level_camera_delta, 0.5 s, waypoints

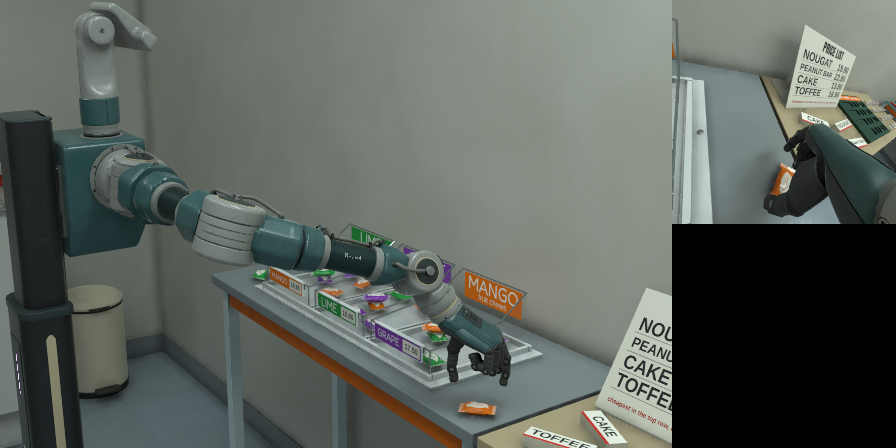R 235 666 1448, 3 99 12, 98 0 -21, 46, tips 15 5 125, 15 88 125, 6 43 74, -10 40 66, -21 39 60. Base. Camera 713, 0 26 97, 100 1 0

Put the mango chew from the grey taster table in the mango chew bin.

R498499492485456491484t500510500i500488500m500500500r500500500l500500500 B500500500
